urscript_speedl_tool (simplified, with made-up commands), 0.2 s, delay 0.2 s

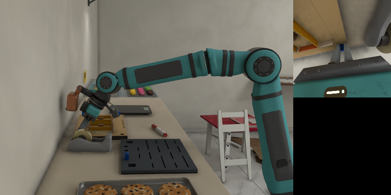R -249 373 1103, -50 86 -6, 11 0 -99, 12. Base. Camera 404, 1 20 98, 100 -3 0

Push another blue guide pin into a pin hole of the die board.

speedl(in_tool([0.000, 0.000, 0.000, 0.00, 0.00, 0.00]), a=5)
rq_move(191)
set_base([0.000, 0.000, 0.00])
